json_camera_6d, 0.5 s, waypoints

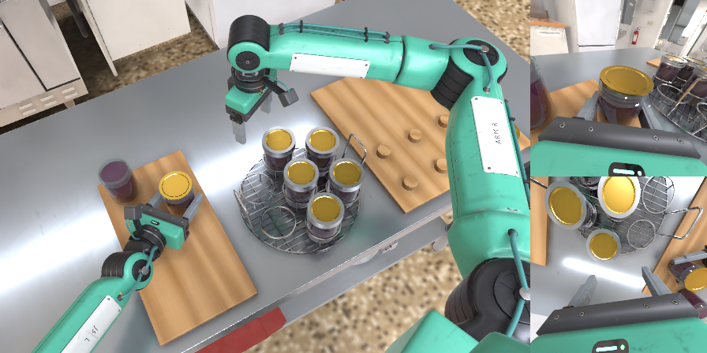R -24 -113 910, 1 52 85, -53 72 -44, 85. L -179 38 948, 36 -65 67, 93 30 -21, 65. Base. Camera 882, -2 -52 -86
{"right": {"position": [-0.024, -0.113, 0.910], "rotation": [0.847, 0.448, -0.286, -0.532, 0.725, -0.438], "gripper": 0.085}, "left": {"position": [-0.179, 0.038, 0.948], "rotation": [0.065, -0.694, -0.717, 0.931, 0.301, -0.207], "gripper": 0.065}, "base": [0.000, 0.000, 0.000]}

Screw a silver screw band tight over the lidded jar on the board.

{"right": {"position": [0.126, -0.212, 0.963], "rotation": [0.999, -0.043, 0.007, 0.040, 0.855, -0.518], "gripper": 0.085}, "left": {"position": [-0.178, 0.038, 0.947], "rotation": [0.064, -0.693, -0.718, 0.931, 0.301, -0.208], "gripper": 0.050}, "base": [0.000, 0.000, 0.000]}
